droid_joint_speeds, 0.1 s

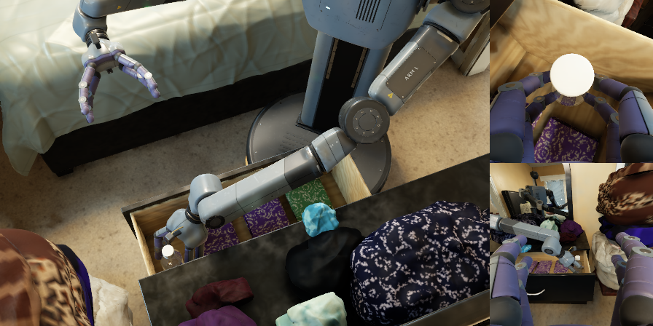R joints -22 28 48 114 119 -77 27, 520 -445 463, 67 74 -7, 74 -67 -4, 151, tips 22 -87 176, 22 87 176, -22 87 176, -22 -87 176. L joints 57 -13 -78 29 -145 40 -53, 754 -223 118, 55 -20 -81, -34 -94 0, 47, tips 22 31 176, 22 -35 176, -22 -36 176, -22 32 176. Torso joints 644. Camera 1057 123 1548, -42 -18 -89, -41 91 1

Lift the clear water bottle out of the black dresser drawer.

[0.00, 0.00, 0.00, 0.00, 0.00, 0.00, 0.00, 0.00, 0.000, 0.000, 0.000, 0.000, 0.000, 0.000, 0.000, 0.000, 0.000, 0.000, 0.000, 0.000, 0.00, 0.01, -0.01, 0.03, -0.01, 0.02, 0.02, 0.81, 0.000, -0.020, -0.010, 0.000, 0.010, 0.000, 0.000, 0.000, 0.000, 0.000, -0.027, -0.014, 0.000]
